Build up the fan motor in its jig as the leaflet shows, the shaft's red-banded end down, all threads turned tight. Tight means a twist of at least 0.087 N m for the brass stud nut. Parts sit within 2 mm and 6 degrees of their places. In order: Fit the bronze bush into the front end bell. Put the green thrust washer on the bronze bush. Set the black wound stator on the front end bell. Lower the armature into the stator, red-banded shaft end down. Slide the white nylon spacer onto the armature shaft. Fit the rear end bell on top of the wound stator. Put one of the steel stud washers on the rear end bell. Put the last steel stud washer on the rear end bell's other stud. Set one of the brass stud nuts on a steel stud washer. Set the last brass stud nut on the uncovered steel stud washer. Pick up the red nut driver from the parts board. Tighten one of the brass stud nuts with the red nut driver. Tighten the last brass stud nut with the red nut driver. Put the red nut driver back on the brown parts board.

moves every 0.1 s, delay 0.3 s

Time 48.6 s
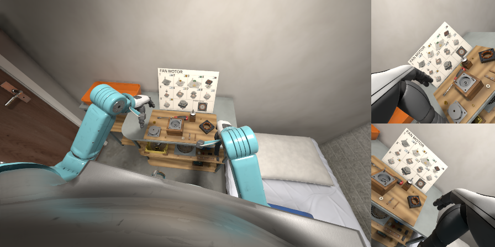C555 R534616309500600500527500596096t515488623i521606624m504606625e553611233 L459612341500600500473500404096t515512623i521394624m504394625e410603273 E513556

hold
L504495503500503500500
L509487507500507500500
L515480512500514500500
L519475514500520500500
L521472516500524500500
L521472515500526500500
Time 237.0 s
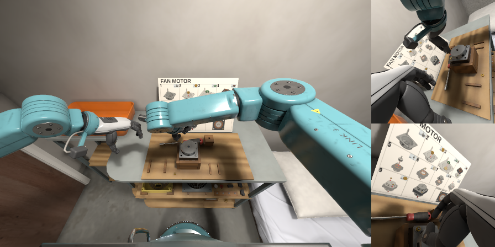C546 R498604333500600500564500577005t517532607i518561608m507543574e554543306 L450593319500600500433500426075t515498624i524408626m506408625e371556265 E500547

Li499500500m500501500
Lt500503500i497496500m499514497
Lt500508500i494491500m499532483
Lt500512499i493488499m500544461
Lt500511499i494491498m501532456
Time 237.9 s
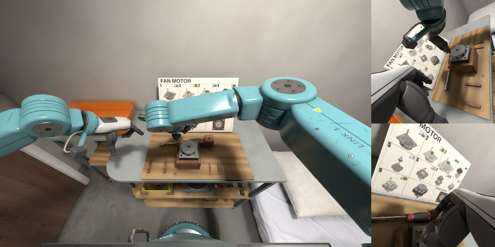C546 R498604333500600500564500577005t517532607i518561608m507543574e553543306 L450593319500600500433500426070t515510623i516396624m506455583e371556265 E500547

hold
R503499499500499500500 L501500500t500498501i500502501
R514497497500494500500 L506502499500497500500t500489501i500507501
R528495494500488500500 L512507497500492500500t500484501i500512501
R542494491500479500500 L521517494500484500500t501486499i500512498
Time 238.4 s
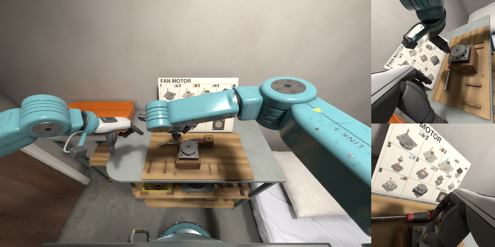C546 R498604333500600500564500577005t517532607i518561608m507543574e553543306 L450593319500600500433500426071t515512623i515396624m506457575e371556265 E500547

R549493489500472500500e571483492 L527526492500477501500t500490493i499511492
R549492488500468500500e576482483 L530529492500472501500t500489486i500512484
R546492488499467500500e574485474 L529528493500470500500t501490485i501511485
R544493489499466500500e574489464 L527526494500469500500t501490488i502510490
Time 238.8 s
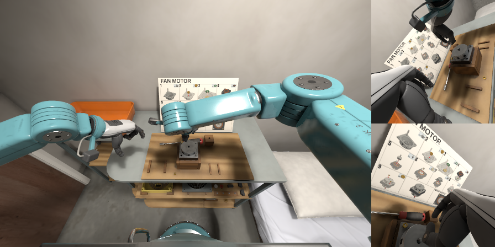C546 R509602330500600500550500587005t517532607i518561608m507543574e568540306 L454597317500600500442500418050t515498624i515408625m506457575e374560269 E500547

R543493489499467500500e572492455 L526526494500468500500t501488494i501510496
R544493489500467500500e566496446 L526525494501468501500i501510499
R544493489500468500500e559497440 L527525492500470501500t501489499i501510500e551519523
R539494490500473500500 L524522493500475500500t501493500i501505500e537481542
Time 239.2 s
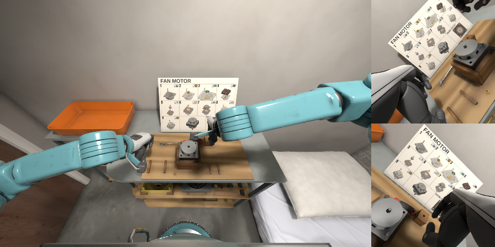C546 R528599324500600500504500600005t517532607i518561608m507543574e599534294 L466609314500600499481499402029t516484609i516424608m506457575e391578279 E500547

R532494493500480500500 L518518496500479501500t501495500i501504500e530458549
R528495494500483499500 L514517497500481501500t500501500i500501500e532460541
R527496494500485499500 L517519496500481500500t499503499i500505499m500500499e538473529
R528496493500487500500 L522523494500480500500t500502500i500501500e544487519
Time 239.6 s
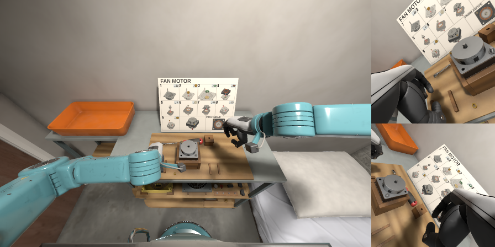C546 R546596319500600500460500592005t517532607i518561608m507543574e623533270 L477619310501600500523499403011t517472606i518435608m506457575e411584290 E500547

R521496496500491500500 L521523495500483500500t500499500i500501500e540495511
R510498498 L514519496499490500500t501493498i501505498m500500498e525500504
L506512498499496499500t500499500i500499500m500500501e511502500
R500500500 L502506499t500498500i500501500m500500501
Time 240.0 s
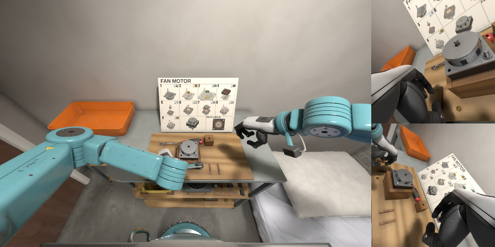C546 R557594316500600500441499581005t517532607i518561608m507543574e630534254 L485627308500600500549500413010t517473606i518438607m506457574e427572302 E500547

Lt500501501i499497501
L500500500500500500500
L500500500
L500504500500499500500
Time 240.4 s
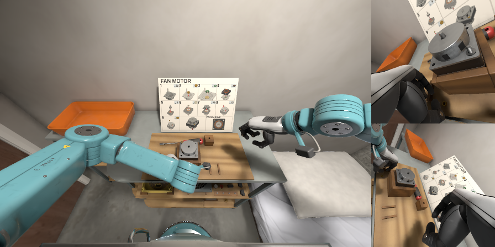C546 R560593315500600500438500579005t517532607i518561608m507543574e631535251 L489633307500600500557500418007t517469606i518439607m506457574e434572303 E500547

L500512500500498500500
L500516500500498500500
L500516500
L500514500
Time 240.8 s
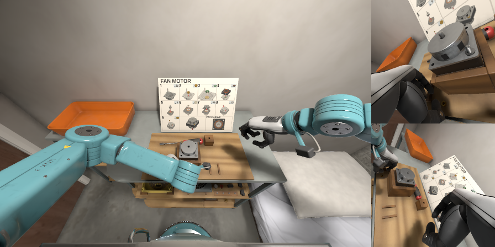C546 R560593315500600500438500579005t517532607i518561608m507543574e631535252 L489634307500600500557500418007t518469606i518437607m506457574e434573303 E500547

L500510500
L500506500
L500504500
hold
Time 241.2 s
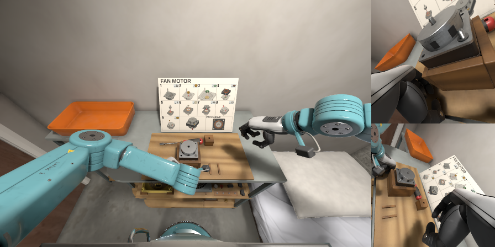C546 R560593315500600500438500579005t517532607i518561608m507543574e631535252 L489640307500600500559500419007t518469606i518437607m506457574e435576301 E500547

hold
hold
Lt500495500i500505500
hold
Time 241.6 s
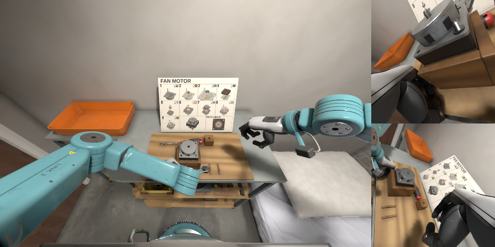C546 R560593315500600500438500579005t517532607i518561608m507543574e631535252 L489642307500600500559500419007t518469606i518437607m506457574e435577300 E500547

Li501505500
Lt500498500i501505500
Li501505500
Lt500499500i500505500
Lt500501499i500501499
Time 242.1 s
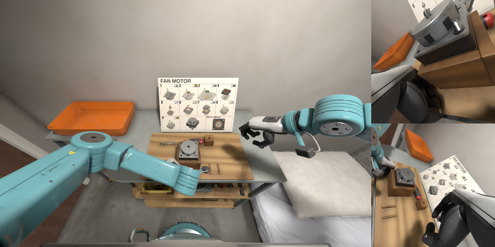C546 R560593315500600500438500579005t517532607i518561608m507543574e631535252 L489642307500600500559500419000t518465606i518442608m506457574e435577300 E500547

Lt500498498i500502498m500500497
Lt501498498
Lt501496498i501503498m500500497
Lm500500497
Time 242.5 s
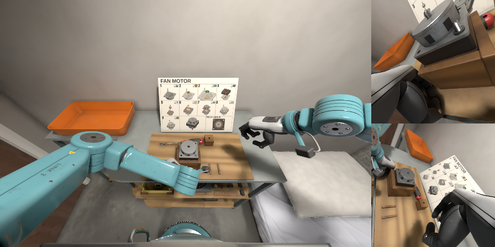C546 R560593315500600500438500579005t517532607i518561608m507543574e631535252 L489642307500600500559500419000t517466606i519445608m506457574e435577300 E500547

Lt500496499m500500497
Lm500500497
L500498500m500500497
L500495500
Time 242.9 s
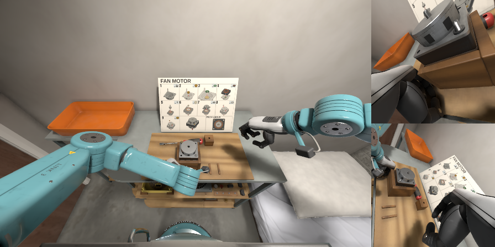C546 R560593315500600500438500579005t517532607i518561608m507543574e631535252 L489642307500600500559500419000t518465606i519444608m506457570e435577300 E500547

L500487500m500499497
L500477500e499489506
L500467500500502500500e498482509
L500457501500507500500e497472513
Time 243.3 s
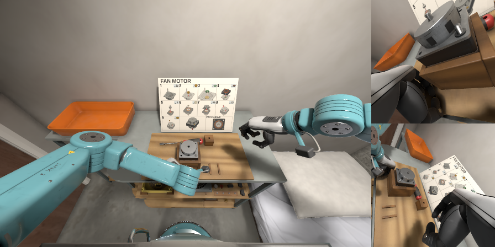C546 R560593315500600500438500579005t517532607i518561608m507543574e631535252 L489641307500600500559500419000t518465606i519444608m506457566e435577301 E500547

L503455502500515500500e497457517
L507461503500524500500e496450516
L512469505500529500500e495457510
L516476507500531500500e493468505
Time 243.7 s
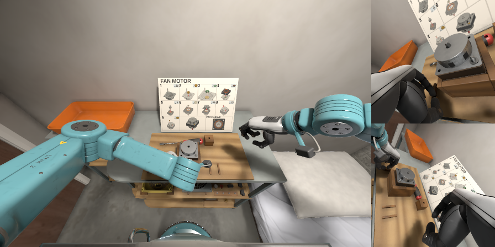C546 R560593315500600500438500579005t517532607i518561608m507543574e631534251 L489625307501600500553500415000t518465606i519444608m506456565e434569304 E500547

L519483508500531500500e492475503
L522489510499531500500e493481501
L525493511499531500500e492489500
L527495512500531499500
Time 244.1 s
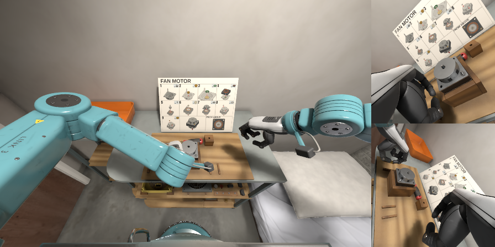C546 R560593315500600500438500579005t517532607i518561608m507543574e631535252 L495613310500600500514500401000t518465606i519444608m506456565e432552309 E500547

L527499512500528499500
L526502511500524499500
L521505508500518499500
L512509505500511500500
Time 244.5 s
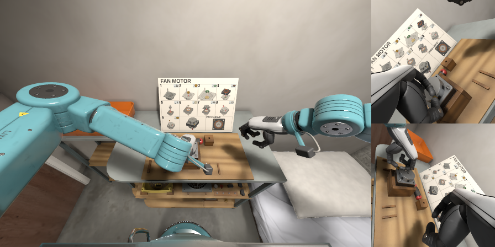C546 R560593315500600500438500579005t517532607i518561608m507543574e631535252 L505610314500600500469500405000t518465606i519444608m506456565e429546310 E500547

L505509502
hold
L500501500500500499500
hold
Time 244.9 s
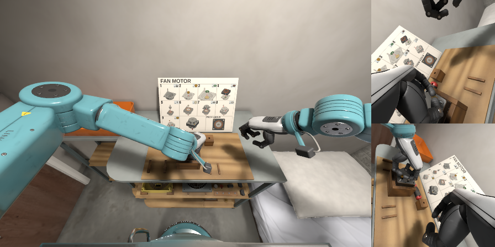C546 R560593315500600500438500579005t517532607i518561608m507543574e631535252 L513613316499600500448499414000t518465606i519444608m506456565e430545310 E500547

hold
hold
L499502500
L498503500
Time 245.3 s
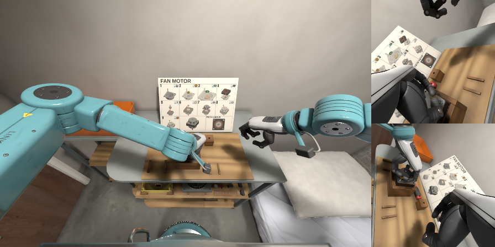C546 R560593315500600500438500579005t517532607i518561608m507543574e631535252 L513613316500600500448500415000t518465606i519444608m506456565e430546310 E500547

L499505500
L500505500
L500504500
L500502500
L500502500
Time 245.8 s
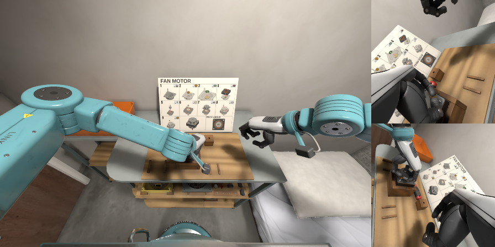C546 R560593315500600500438500579005t517532607i518561608m507543574e631535252 L512615317500600500448500414000t518465606i519444608m506456565e430547310 E500547

L500502500
L500502500
L500502500
L500503500
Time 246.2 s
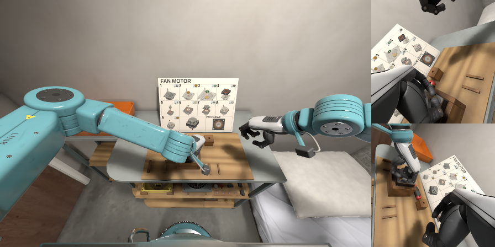C546 R560593315500600500438500579005t517532607i518561608m507543574e631535252 L512616316500600500448500414000t518465606i519444608m506456565e430548310 E500547

L500503501
L500503500
Lt501496497i500503500
hold
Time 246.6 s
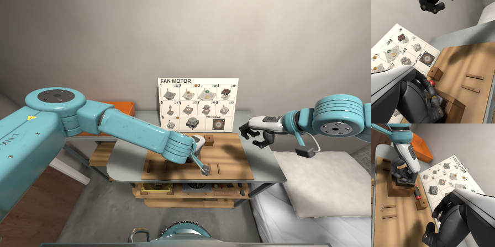C546 R560593315500600500438500579005t517532607i518561608m507543574e631535252 L512617316500600500448500414000t518465607i519445607m506456565e430549310 E500547

Lt500497498i500505498
hold
hold
Lt500499500i500502499
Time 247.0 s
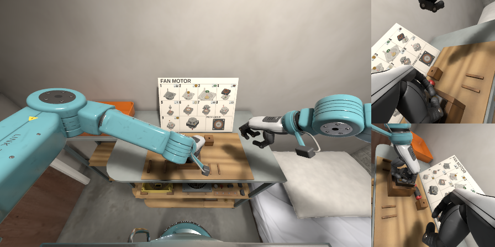C546 R560593315500600500438500579005t517532607i518561608m507543574e631535251 L513617317500600500448500414000t518465606i519444608m506456565e430549309 E500547

Lt501500500i501500500
Lt500501500i500499500
Lt500502500i500498500
Lt500503500i500497500
Li500497500
Lt500501500i499497500m500500501
L500500501m500501505
L500498501m500500506e501495501
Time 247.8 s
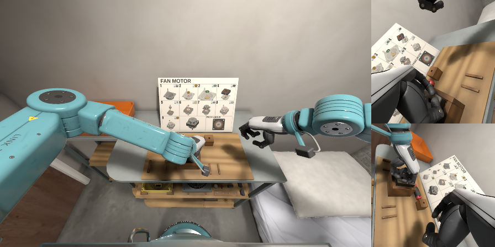C546 R560593315500600500438500579005t517532607i518561608m507543574e631535252 L512617316500600500448500414002t518466606i519442608m506456565e430549310 E500547

L500494500m500500506
L500487500m500500502
L500479500i500500499m500500502
L500474500m500500502
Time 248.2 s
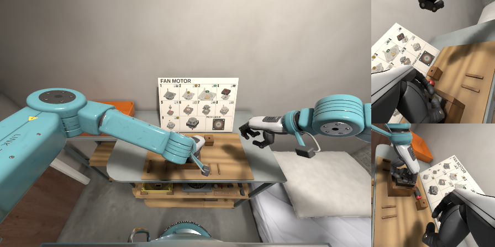C546 R560593315500600500438500579005t517532607i518561608m507543574e631535252 L512617317500600500448500414004t518467606i518439608m506457569e430548310 E500547

L500472500
L500479500m500500502
L500489500e500490500
L500497500
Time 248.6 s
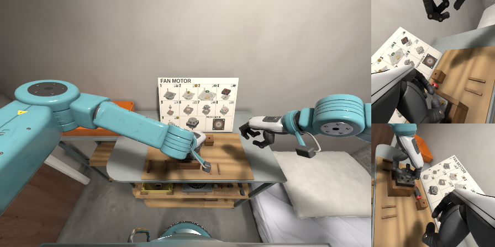C546 R560593315500600500438500579005t517532607i518561608m507543574e631535251 L512609316500600500448500414005t518467606i518439608m506456572e429543310 E500547

hold
hold
Lt500501502i500499502m500500501
Lt500507509i498490511m499499510
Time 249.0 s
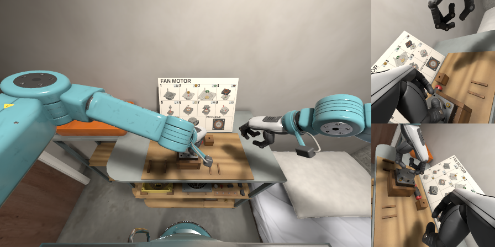C546 R560593315500600500438500579005t517532607i518561608m507543574e631535252 L512604317500600500448500414005t518467606i518438608m506457574e429539310 E500547

Lt500521517i499475517m498486535
Lt500535516i502464514m499458548
Lt499533509i507469505m500446539
Lt498525500i504483499m500456516
Lt497512498i505493499m502474502
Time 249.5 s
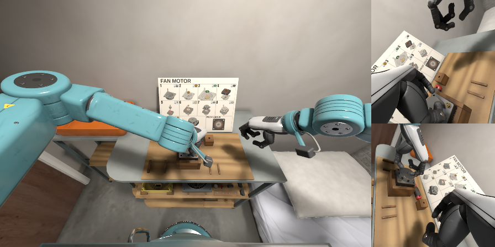C546 R560593315500600500438500579005t517532607i518561608m507543574e631535252 L512604316500600500448500414019t518475615i516427619m506456587e429539310 E500547

Lm501487499
Li502498500
Lt500501500
hold
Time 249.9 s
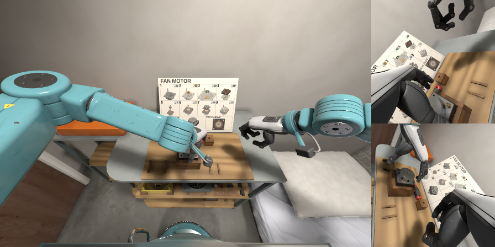C546 R560593315500600500438500579005t517532607i518561608m507543574e631535252 L512604316500600500448500414096t516510623i522396625m505401625e429539310 E500547

hold
R511500500 L496495505500499500500t500498500i500502500m500502500
R524500500 L490492510500497500500t500493501i500508500m500508500
R535500500 L481497519500494500500t500487501i500511500m500513500
